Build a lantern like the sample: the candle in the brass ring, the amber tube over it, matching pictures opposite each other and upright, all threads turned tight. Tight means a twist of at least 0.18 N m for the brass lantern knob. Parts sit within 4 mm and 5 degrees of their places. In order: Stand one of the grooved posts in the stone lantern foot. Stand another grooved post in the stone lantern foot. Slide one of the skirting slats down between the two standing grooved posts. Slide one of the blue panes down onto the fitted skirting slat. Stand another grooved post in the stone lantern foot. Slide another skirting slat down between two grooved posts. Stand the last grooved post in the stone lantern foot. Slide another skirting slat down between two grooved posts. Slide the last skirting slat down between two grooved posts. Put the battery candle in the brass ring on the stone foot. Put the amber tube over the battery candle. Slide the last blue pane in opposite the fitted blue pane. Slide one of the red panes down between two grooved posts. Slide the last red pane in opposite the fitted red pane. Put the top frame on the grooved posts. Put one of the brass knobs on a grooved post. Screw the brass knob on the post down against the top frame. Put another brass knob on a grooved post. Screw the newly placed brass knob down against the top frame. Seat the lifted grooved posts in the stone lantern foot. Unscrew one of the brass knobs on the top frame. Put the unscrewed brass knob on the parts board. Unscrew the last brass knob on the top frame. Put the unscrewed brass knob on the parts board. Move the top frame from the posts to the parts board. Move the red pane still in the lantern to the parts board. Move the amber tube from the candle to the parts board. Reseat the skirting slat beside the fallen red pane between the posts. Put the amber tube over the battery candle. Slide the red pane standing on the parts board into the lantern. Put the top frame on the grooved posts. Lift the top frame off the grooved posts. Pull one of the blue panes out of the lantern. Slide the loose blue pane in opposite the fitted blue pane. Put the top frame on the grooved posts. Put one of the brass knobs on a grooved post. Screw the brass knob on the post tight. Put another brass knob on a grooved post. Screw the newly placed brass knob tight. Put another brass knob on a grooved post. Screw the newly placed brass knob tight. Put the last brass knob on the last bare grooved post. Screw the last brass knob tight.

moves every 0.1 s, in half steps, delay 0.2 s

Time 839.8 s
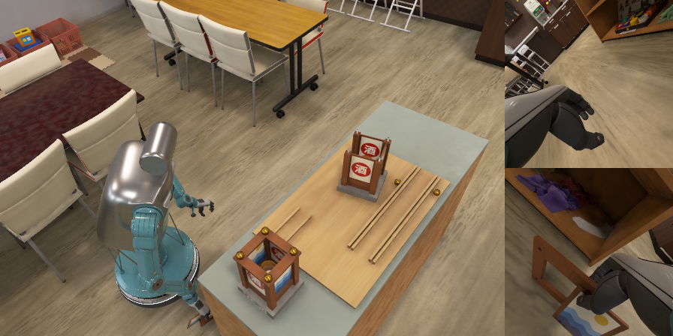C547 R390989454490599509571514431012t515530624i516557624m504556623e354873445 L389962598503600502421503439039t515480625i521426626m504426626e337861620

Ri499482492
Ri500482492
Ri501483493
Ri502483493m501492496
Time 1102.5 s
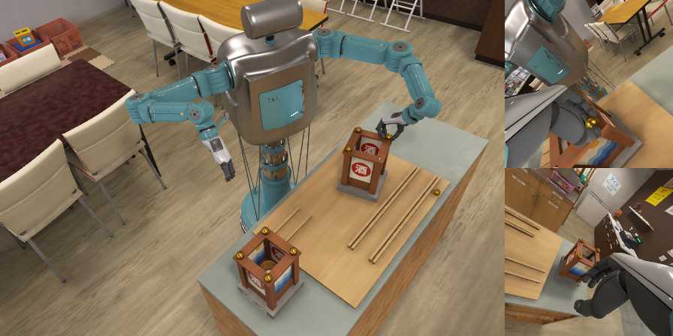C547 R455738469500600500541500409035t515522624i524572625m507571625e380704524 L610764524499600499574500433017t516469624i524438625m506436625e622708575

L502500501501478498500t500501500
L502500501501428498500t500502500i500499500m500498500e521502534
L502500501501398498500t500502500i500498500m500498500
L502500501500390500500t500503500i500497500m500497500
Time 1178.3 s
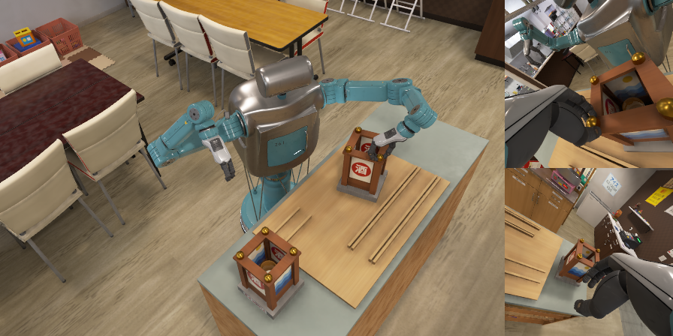C547 R455738469500600500541500409035t515522624i524572625m507571625e394741502 L595764498499600500600501492018t516469624i524437625m506436625e625738561

L499500502501418498500t499501500i500498500m500498500
L499498502500394500500t499501500i500497500m500497500
L499498502500390500500t500504500i500495500m500494500e534490595
L499500502500388500500t499505500
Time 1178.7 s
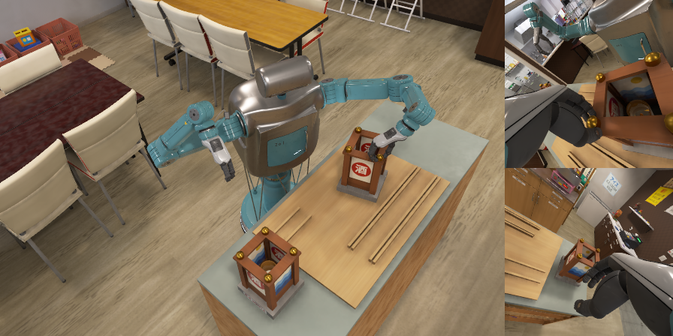C547 R455738469500600500541500409035t515522624i524572625m507571625e394741502 L595763498500600500597500525023t516471624i524434625m507434626e627737565

L499500502500388500500m500497500
L499498502499390502500t499503500e501470552
L497500501499392502500
L496500500500392500500
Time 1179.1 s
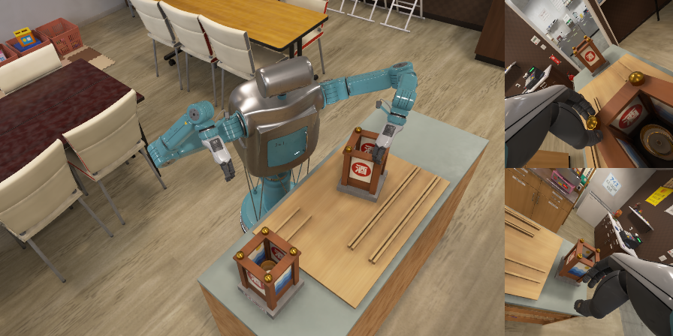C547 R455738469500600500541500409035t515522624i524572625m507571625e394741502 L595763499501600501548499588032t516476624i524430625m507429626e632734582

L498500499500390500500e472444485
L499498497498388499500
L499498497498388499500t500499500m500502500e448434447
L499500497499388502500t500498500i500501500m500502499
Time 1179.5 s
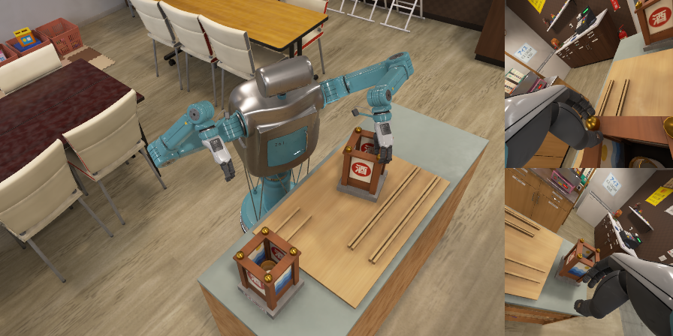C547 R455738469500600500541500409035t515522624i524572625m507571625e394741502 L595763499500600501471499596033t515477624i524429625m507429626e629724584

L501500498499388502500t500499500i501500500m500501500e430446427
L500500500500388500500t500496500i500504500m500505500
L498498499501388498500t500496500i500504500
L498500499501422498500t500496500i500505500m500505500
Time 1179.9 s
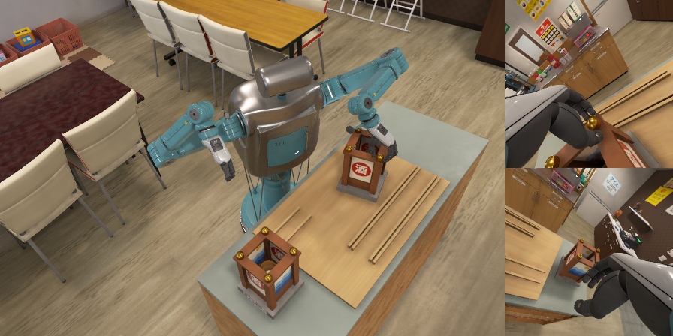C547 R455738469500600500541500409035t515522624i524572625m507571625e394741502 L595763498499600500410499544031t515476624i524430625m507431625e617712572

Lt500496500i500504500m500503500
L500502500500528500500t500497499i500501500m500502499e515500521
L500500500499578502500t500492498i499503499m499505498
L499500502499606502500t501488496i499505498m499506497e568524574
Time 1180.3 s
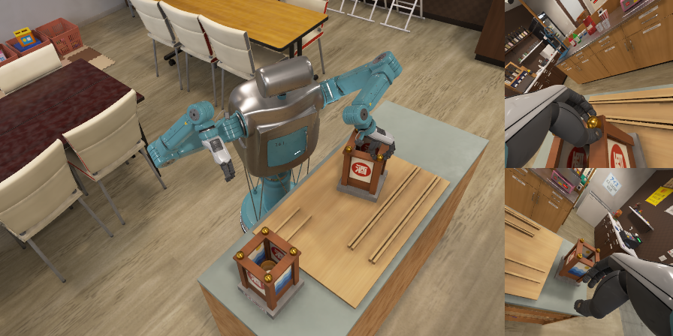C547 R455738469500600500541500409035t515522624i524572625m507571625e394741502 L594763498500600500400500503021t516471624i524435625m507435626e607709561

L502500501500612500500t501487496i499506498m500507497
L500500500500612500500i499507498
L500500500499612502500e561560569
L500498500499612502500t500487496i499508498m500507498
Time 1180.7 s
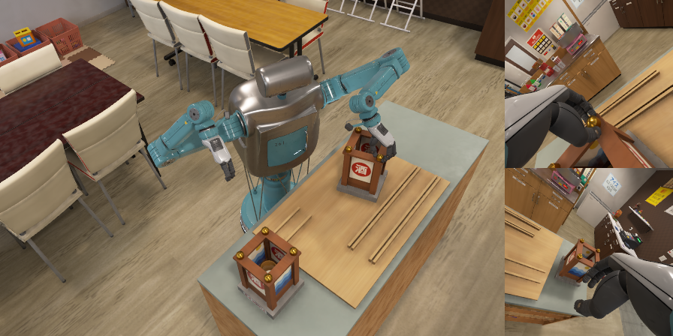C547 R455738469500600500541500409035t515522624i524572625m507571625e394741502 L595763499500600501429500571018t516469623i523435625m506437624e619713574

L500498500500612500500
L500500500498610499500
L500500500498608499500e517542496
L500500500500608500500
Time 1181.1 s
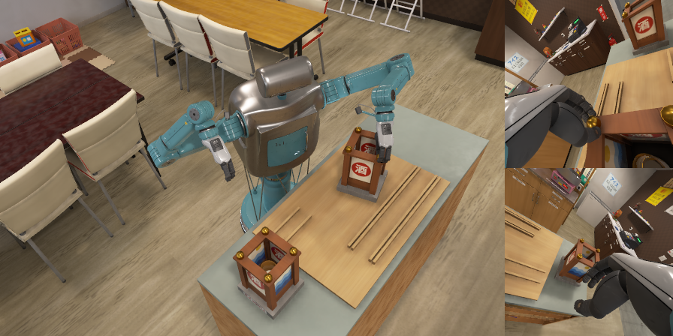C547 R455738469500600500541500409035t515522624i524572625m507571625e394741502 L595763499500600501503499600018t516469623i523436625m506437625e630727585

L500500500500610500500
L500500500500612500500e488516433
L500500500500614500500
L500500500498614499500
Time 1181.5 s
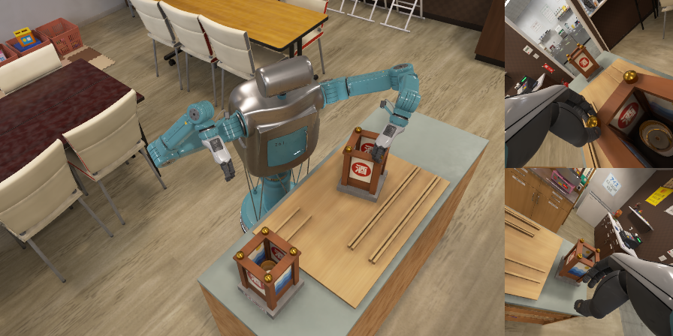C547 R455738469500600500541500409035t515522624i524572625m507571625e394741502 L595763499499600501573500568018t516469623i524436625m506437625e632735580

L501500498498612499500
L498500499500582500500e458496426
L498498499501538498500
L500498500501510498500
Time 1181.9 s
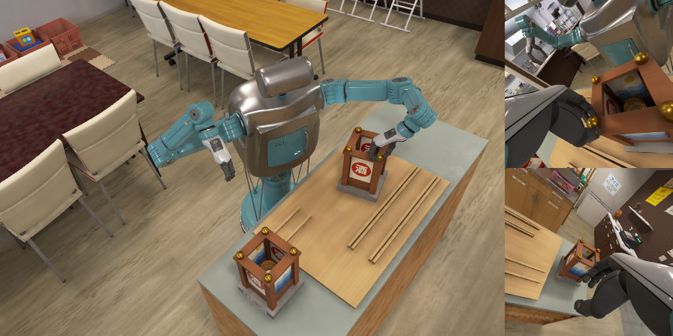C547 R455738469500600500541500409035t515522624i524572625m507571625e394741502 L595763498499600500600501494018t516469623i524436625m507437625e626737561

hold
Lt499492498i500504499m500504499
hold
hold
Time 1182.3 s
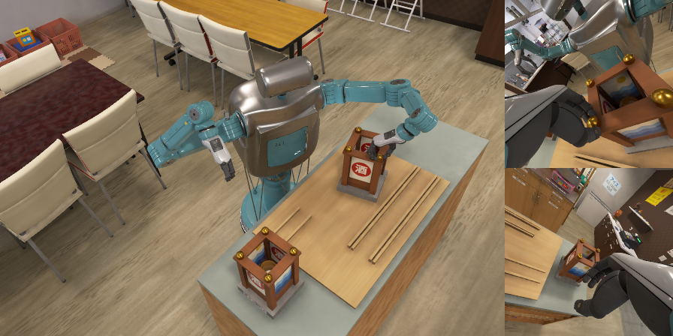C547 R455738469500600500541500409035t515522624i524572625m507571625e394741502 L595763498499600501599501485018t516469623i524436625m507438625e622736557

L500500500498498499500t499494499i499503499m500503499
L502500501498488499500t500498500i500501500m500501500
L501500503501450498500t500501500i500499500m500499500
L502500501501412498500i500498500m500499500
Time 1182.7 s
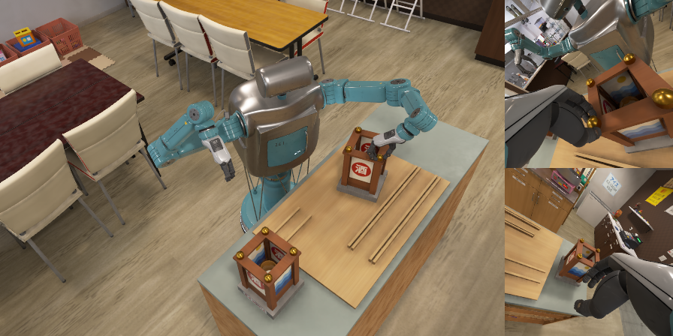C547 R455738469500600500541500409035t515522624i524572625m507571625e394741502 L595763498500600500599500485018t516470624i524436625m507437625e623736557

L501500503500394500500t501502500i500498500m500498500e542496596
L499500502499388502500t501502500i500497500m500498500
L499500502499386502500t500504500i500495500m500494499e520480585
L499500502499388502500t500504500i500496500
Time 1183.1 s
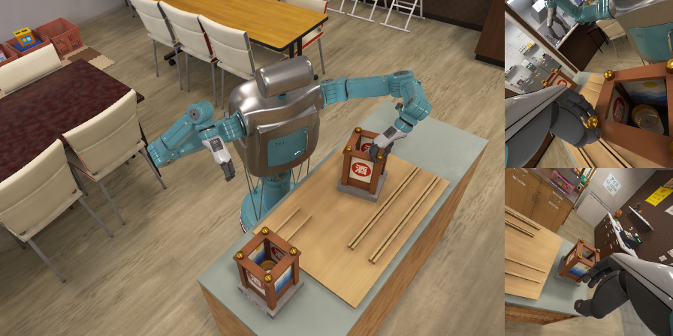C547 R455738469500600500541500409035t515522624i524572625m507571625e394741502 L595763498501600501588499547023t515472624i524433625m507434626e629736570

L497500501497392501500t500504500i500498500
L497500501497392501500m500499500e489460528
L498500499499392502500
L498498499499390502500
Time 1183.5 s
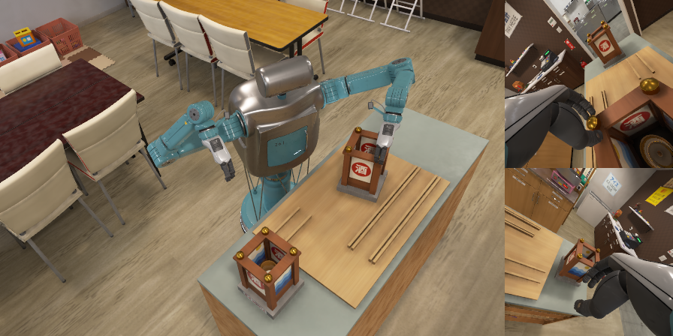C547 R455738469500600500541500409035t515522624i524572625m507571625e394741502 L595764499501600500527499596032t515476624i524429625m507429625e632731585

L499498497500388500500e456436459
L499498497500386500500t500499500i500502500m500502500
L499500497500386500500t500497500e435438431
L500500500500388500500t500499500i500501500
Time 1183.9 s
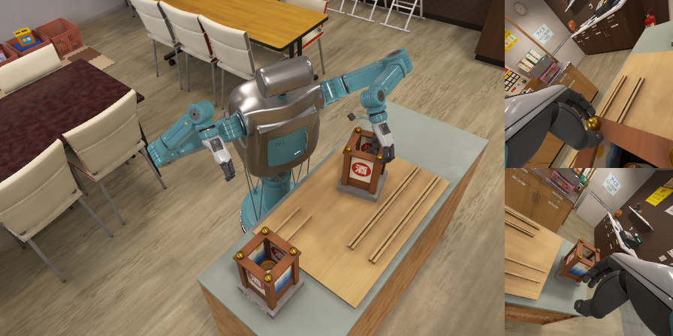C547 R455738469500600500541500409035t515522624i524572625m507571625e394741502 L595763499500600500458500591033t515477624i524429625m507429625e626720582

L500500500500388500500t500496500i500505500m500505500e425460423
L499500497500394500500
L499500497501432498500i500505500m500505500
L498500499501480498500t500497500
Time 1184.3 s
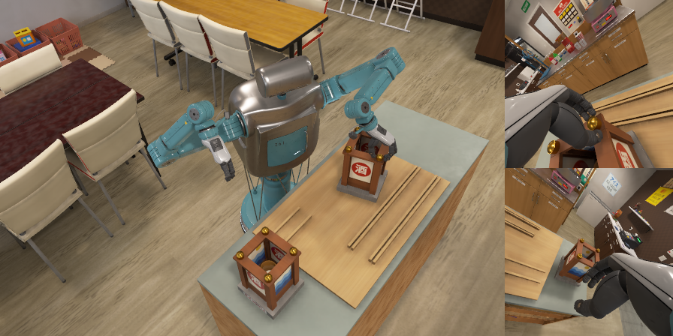C547 R455738469500600500541500409035t515522624i524572625m507571625e394741502 L595763499499600500402499521026t516474624i524433625m507433625e612709567

L499500502500540500500t500499500i499501500m500501500
L499500502499586502500t500495499i499502499m499503499e554512560
L501502503499608502500t500493498i499504499m499504498
L499500502500612500500t500491498i499505499m500505498
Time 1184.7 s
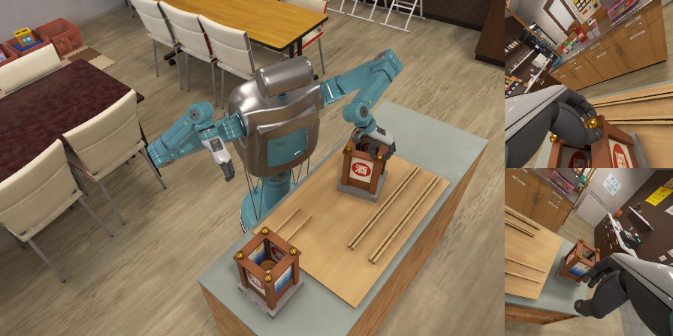C547 R455738469500600500541500409035t515522624i524572625m507571625e394741502 L594763498500600500402500522022t516472624i524436625m507435625e608708563

L500500500500610500500t500491498i499505499m500505498e568554572
L502500501499610502500t500490497i499506498m500506498
L502500501499610502500t500488496
L502500501500608500500t500488496m500507497e536558534
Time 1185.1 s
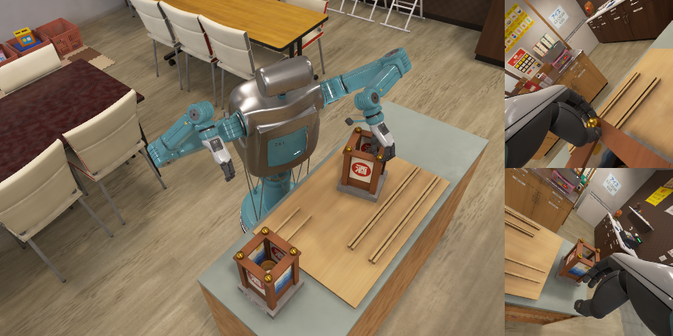C547 R455738469500600500541500409035t515522624i524572625m507571625e394741502 L594763499500600500448500586018t516470624i523437625m506436625e623716578

L502500501500606500500t499486496i499508498m500508497
L503500499500606500500e520554488
L503500499500608500500
L503500499500610500500
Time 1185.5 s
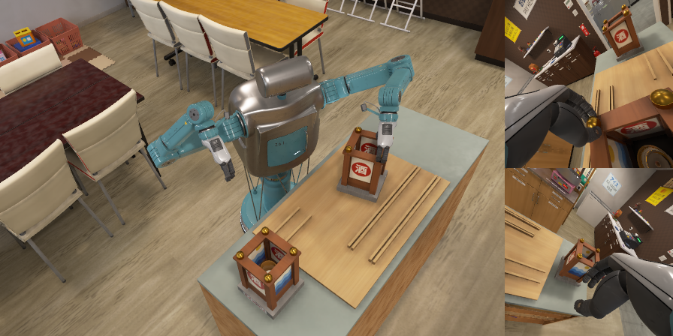C547 R455738469500600500541500409035t515522624i524572625m507571625e394741502 L595763499500600501524499597017t517469623i523437625m506437625e631729586

L501500498500612500500t499488497i499507498
L501500498500614500500t498489497i499506498m500507498e475510415
L501500498502614501500t498490497m500506498
L499500497503612499500t498492498i500505499m500505499e449498400
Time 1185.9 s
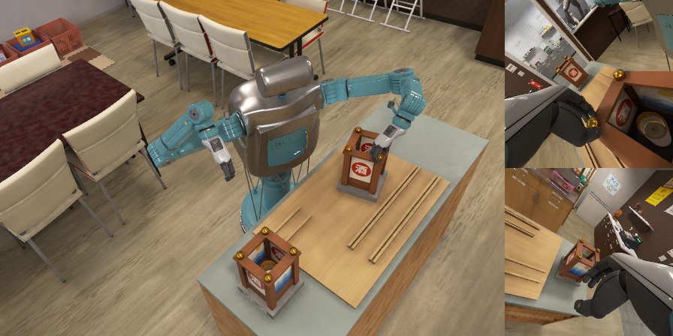C547 R455738469500600500541500409035t515522624i524572625m507571625e394741502 L595763499500600500587500550017t517469624i523437625m507437625e632737576

L498500499503578499500t499496499i500502499m500503499
L498500499t500501500i499500500m500500499
L500500500501474498500i499499500m500499500e512494524
L500500500501424498500t500501500i500498500m500498500
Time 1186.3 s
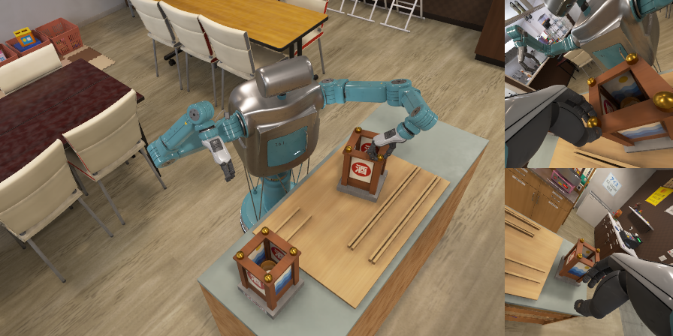C547 R455738469500600500541500409035t515522624i524572625m507571625e394741502 L595763498499600500599501487019t517470624i524437625m507436625e624737558

L499500502500396500500t500502500i500498500m500498500e543494594
L499500502502388501500t500504500i500497500m500496500
L499500504502386501500t499506500i500495500m500495500e523482589
L497500501500388500500t499504500
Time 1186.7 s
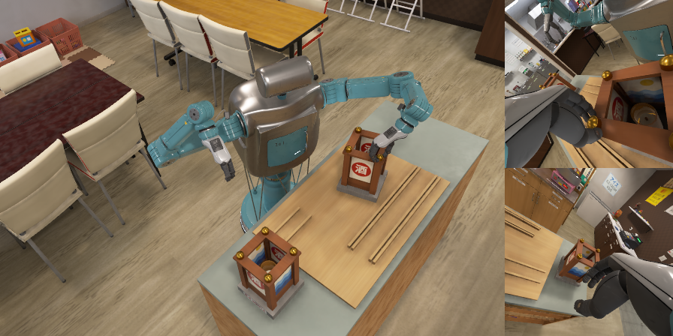C547 R455738469500600500541500409035t515522624i524572625m507571625e394741502 L595763498500600500591500542023t517472624i524434625m507434625e629736569

L497498501497390501500
L497500501499392502500e492462536
L497500501499392502500
L498498499500390500500
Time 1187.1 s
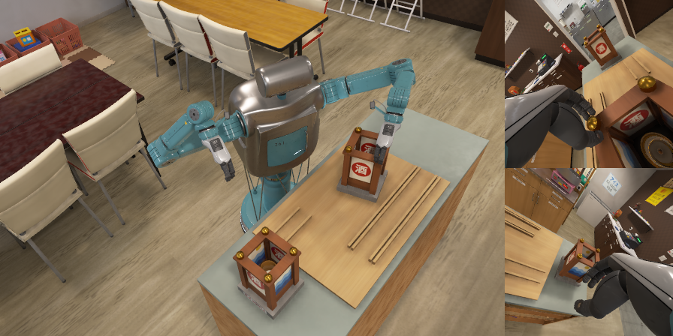C547 R455738469500600500541500409035t515522624i524572625m507571625e394741502 L595763499500600500532500595032t516477624i524430625m507430625e632732584

L499500497500388500500e460436465
L499500497500388500500t499500500i500501500m500501500
L498498499500388500500t499498500
L501498498500388500500t500492499i500504499m499504499e441462421
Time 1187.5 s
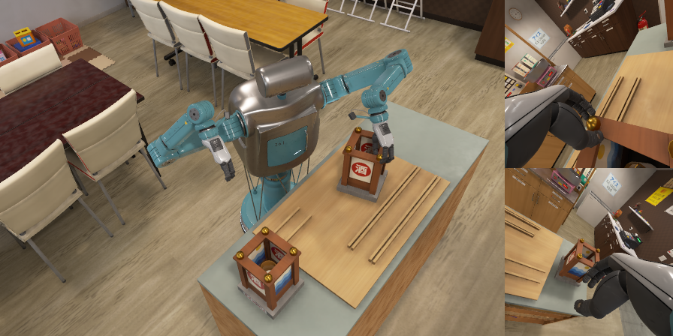C547 R455738469500600500541500409035t515522624i524572625m507571625e394741502 L595764499500600501454499589033t516477624i524429625m507430625e626720583

L499500497500388500500t500496500i500505500m500505500
L499502497500388500500t500497500m500505500
L498500499500418500500t500503501i500504501m500504501
Lt500498500i500501500m500501500
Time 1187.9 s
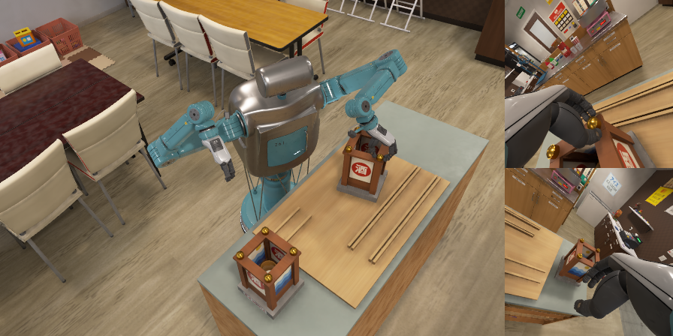C547 R455738469500600500541500409035t515522624i524572625m507571625e394741502 L595763498500600500404500527024t515472624i524434625m507434625e614711567

L499502502500522500500t501491498i499503499m499504498
L499502502500574500500t501485496i499505498m499507497e541508548
L499500502500602500500t501485496i499506498m500507497
L501498503500610500500t500486496i499507498m500508497
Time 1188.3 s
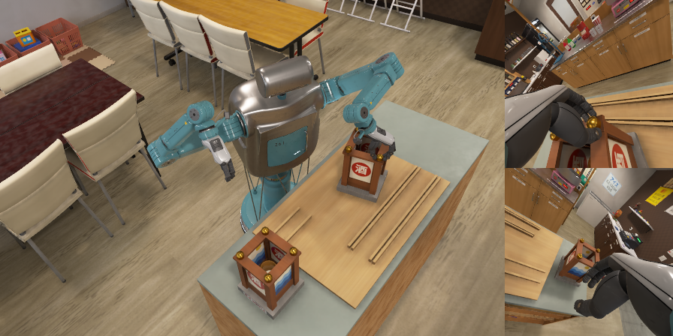C547 R455738469500600500541500409035t515522624i524572625m507571625e394741502 L594763498500600500401500516019t516470624i523436625m506436625e609711561

L502500501500612500500e569550576
L502500501499612502500i499508498
L502498501499612502500t499486496
L502500501499612502500i499507498e539560543
